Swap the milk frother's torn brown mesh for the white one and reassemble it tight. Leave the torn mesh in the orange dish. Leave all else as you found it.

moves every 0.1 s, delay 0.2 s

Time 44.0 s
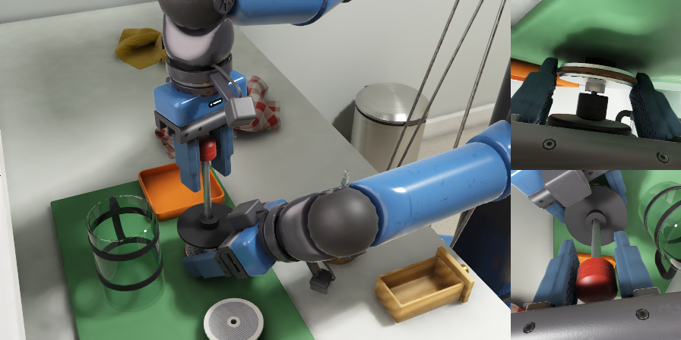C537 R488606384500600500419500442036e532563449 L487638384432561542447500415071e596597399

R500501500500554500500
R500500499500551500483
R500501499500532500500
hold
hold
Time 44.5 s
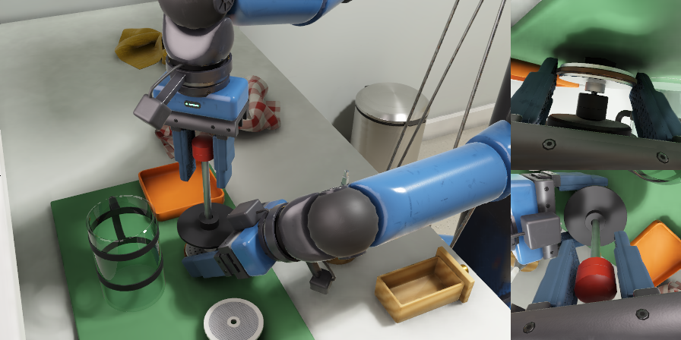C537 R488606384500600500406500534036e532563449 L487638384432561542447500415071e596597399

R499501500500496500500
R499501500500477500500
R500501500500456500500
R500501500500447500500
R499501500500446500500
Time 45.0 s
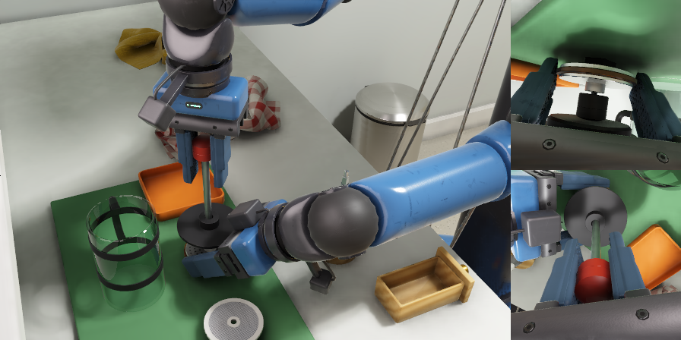C537 R488607384500600500403500523027e532563449 L487638384432561542447500415071e596597399

R499501500500446500500
R500501500500445500500
R500501500500445500500
R500501500500446500500
R499501500500446500500
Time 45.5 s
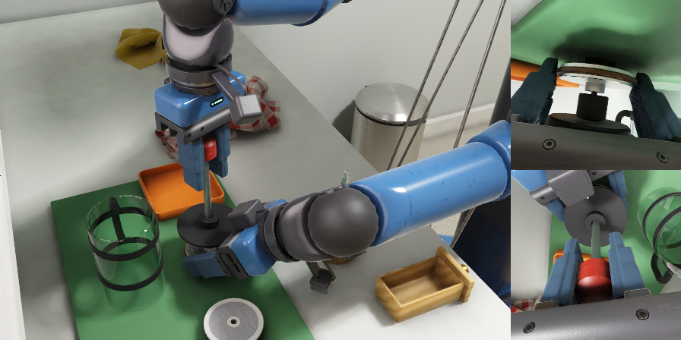C537 R488607384500600500430500428027e532564449 L487638384432561542447499415071e596597399

R499501500500445500500
R500501500500445500500
R500501499500445500500
R500501499500445500500
R500501500500446500500
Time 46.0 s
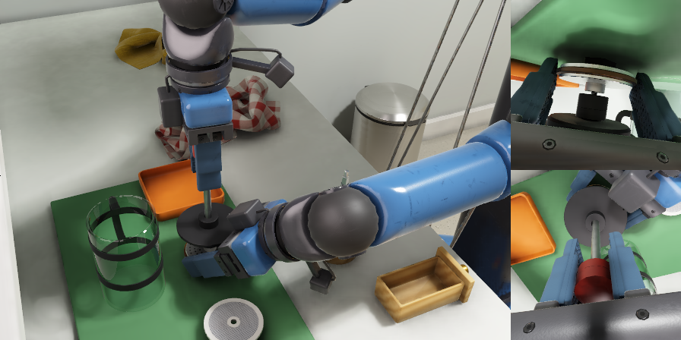C537 R488606384500600500537500407027e532564449 L487638384432561542447499415071e596597399

R500501500500446500500
R499501500500446500500
R499501500500445500500
R500501500500445500500
R500501499500445500500
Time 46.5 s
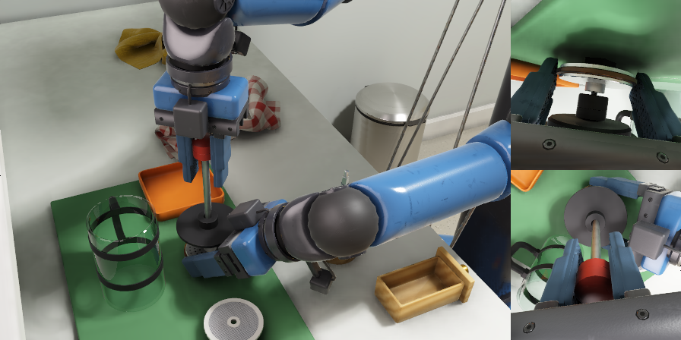C537 R488606384500600500599500485027e532564449 L487638384432561542447499415071e596597399

R500501499500446500500
R500501500500446500500
R500501500500445500500
R499501500500445500500
R499501500500446500500
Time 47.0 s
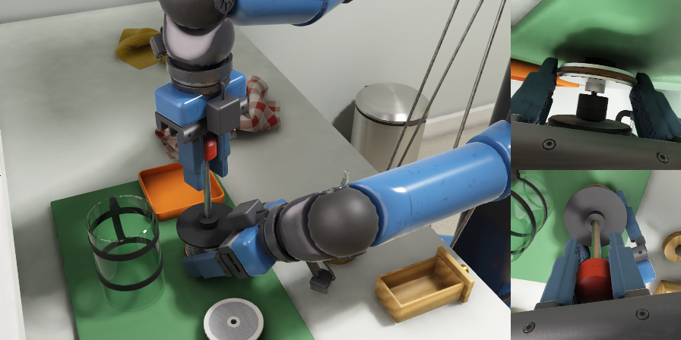C537 R488606384500600500562500578027e532564449 L487638384432561542447499415071e596597399

R500501500500446500500
R500501500500445500510
R500501500501445500509
R499501500501449500500
R499501500500469500500
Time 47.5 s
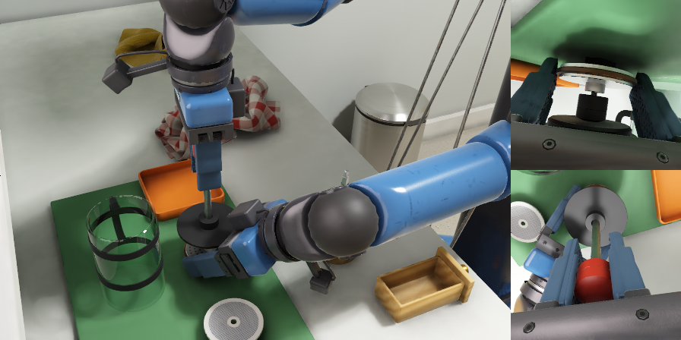C537 R488606384500600500463500593027e532564449 L487638384432561542447499415071e596597399

R499501500500490500500
hold
R500499499500500500500
hold
hold
hold
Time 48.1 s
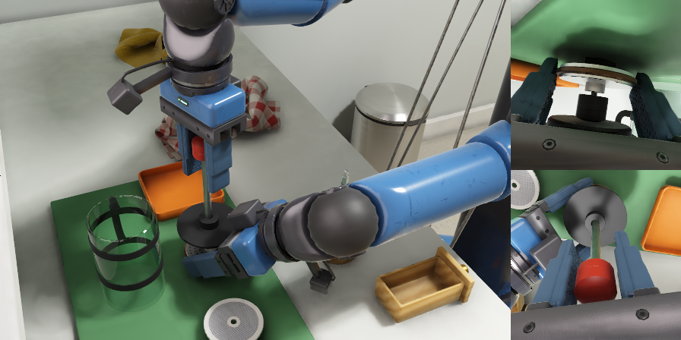C537 R488606384500600500431500572036e532564449 L487638384432561542447500415071e596597399

R499500500500523500500
R499500500500546500500
R499500500500554500500
R500500500500555500500
R500500500500555500500
R500501500500554500500
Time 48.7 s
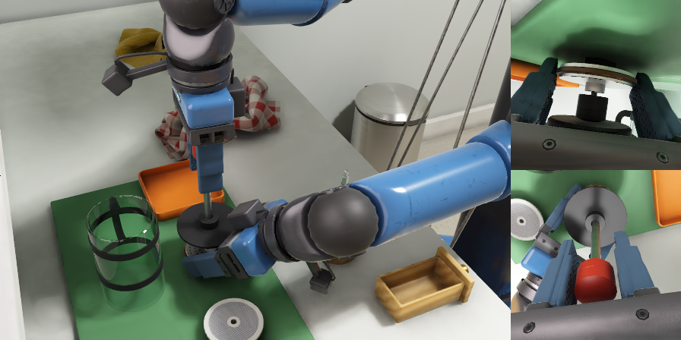C537 R488606384500600500479500598036e532564449 L487638384432561542447500415071e596597399

R499501500500554500500
R499500500500555499500
R500499499500555500500
R500500499500554500500
R500500500500554500500
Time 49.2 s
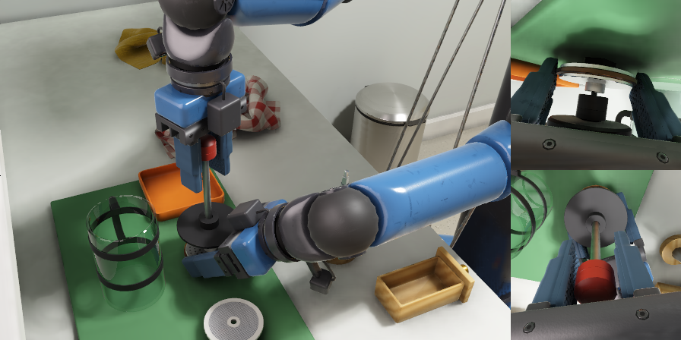C537 R488606384500600500575500566036e532563449 L487638384432561542447500415071e596597399

R499500500500555500500
R499500500500554500500
R500500500500554500500
R500500500500555500500
R500501499499555500500
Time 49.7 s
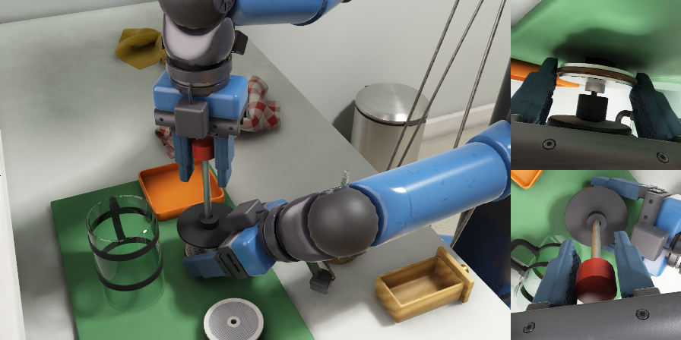C537 R488606384500600500598500479036e532563449 L487638384432561542447500415071e596597399

R499500499499554500500
R499500500500554500500
R500500500500554499500
R500500500500554499500
R499500500500555500500
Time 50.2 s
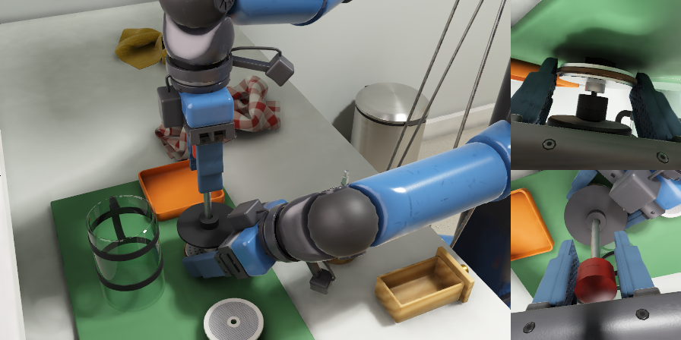C537 R488606384499600500521500402036e532563449 L487638384432561542447500415071e596597399

R500500500500555500500
R500500500500555500500
R500500500500554500500
R499500499500554500500
R499500499500554500500
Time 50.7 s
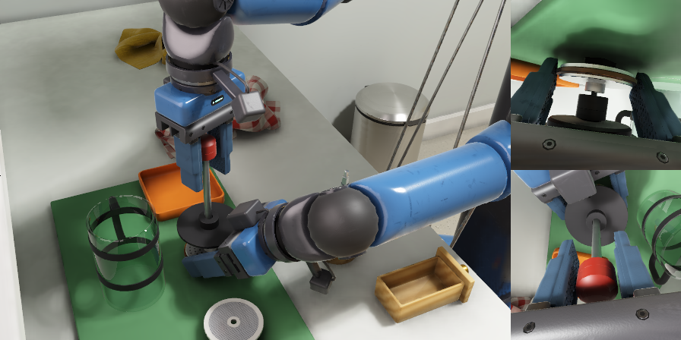C537 R488606384500600500425500433036e532563449 L487638384432561542447500415071e596597399

R500500500500555500500
R500500500500551500482
R500501500500531500500
R499502500500511500500
hold
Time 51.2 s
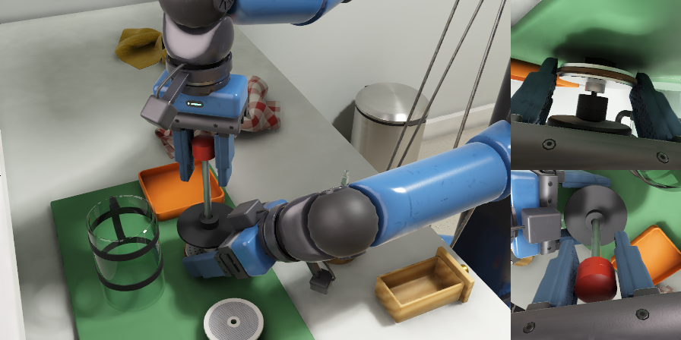C537 R488606384500600500404500529036e532563449 L487638384432561542447500415071e596597399

R500501500500496500500
R500501499500476500500
R499501499500455500500
R499501500500447500500
R500501500500446500500
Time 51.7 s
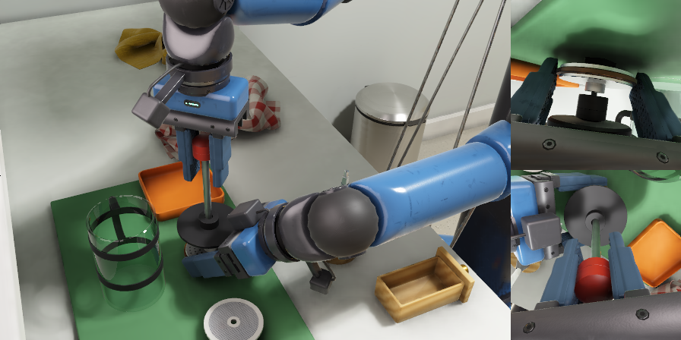C537 R488606384500600500403500523027e532563449 L487638384432561542447500415071e596597399

R500501500500446500500
R500501500500445500500
R499501500500445500500
R499501499500446500500
R500501499500446500500
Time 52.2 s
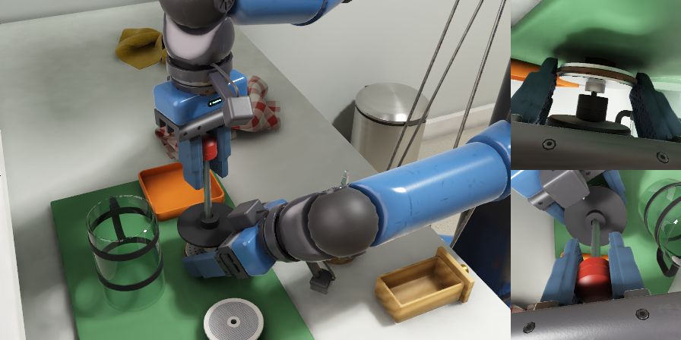C537 R488606384500600500423500436027e532564449 L487638384432561542447500415071e596597399

R500501500500445500500
R500501500500445500500
R500501500500445500500
R500501500500445500500
R500501500500446500500
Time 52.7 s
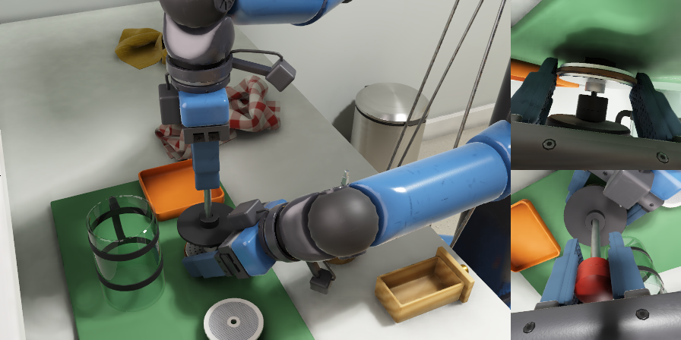C537 R488606384500600500527500404027e532564449 L487638384432561542447499415071e596597399

R499501500500446500500
R499501500501445500500
R500501500501445500500
R500501500500446500500
R500501500500446500500
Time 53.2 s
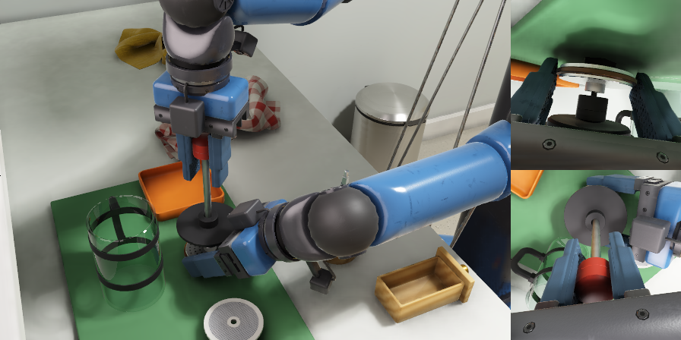C537 R488606384500600500594500465027e532563449 L487638384432561541447499415071e596597399

R499501500500445500500
R499501500500445500500
R499501500500446500500
R499501500500445500500
R499501500500445500500
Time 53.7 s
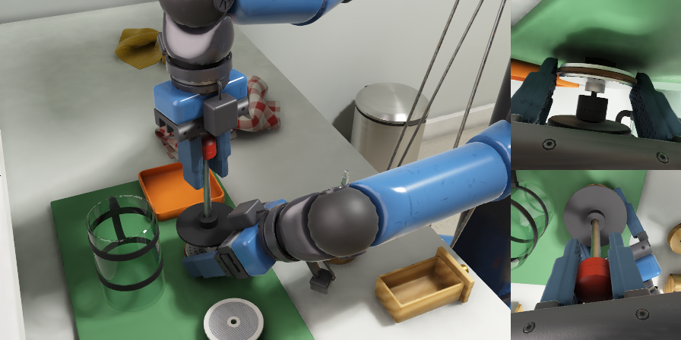C537 R488606384500600500577500564027e532564449 L487638384432561542447499415071e596597399

R500501499500446500500
R500501499500446500500
R499501500500445500500
R499500500500449500500
R500495500500469500500
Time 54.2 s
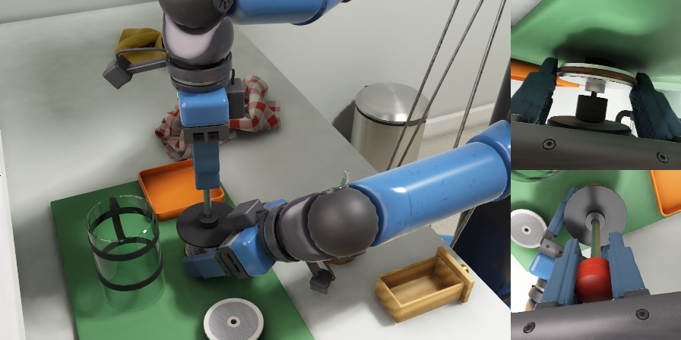C537 R488606384500600500473500596027e532563449 L487638384432561542447500415071e596597399

R500489499
R499491499500498500500
hold
R499499500
hold
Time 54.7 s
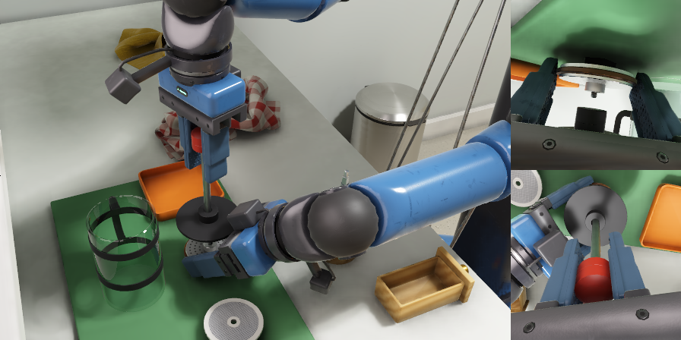C537 R488603384500600500431500572027e531563448 L487638384432561542447500415071e596597399

hold
hold
R490498510500503500500
R479496521500506500500 L501502501
R471495529500508500500 L501495501
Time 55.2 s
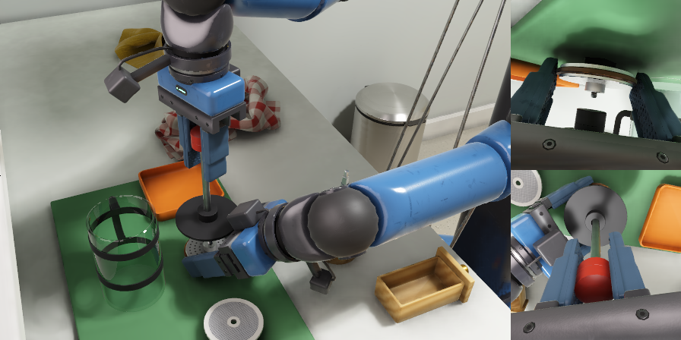C537 R488603384500600500431500572027e531563448 L487638384432561542447500415071e596597399

R466494534500509500500 L500486501
R464493536500510500500 L500481500
R464492533500510500500 L500481501
R462489521500508500500 L498479506
R458486509501506500500 L495477512
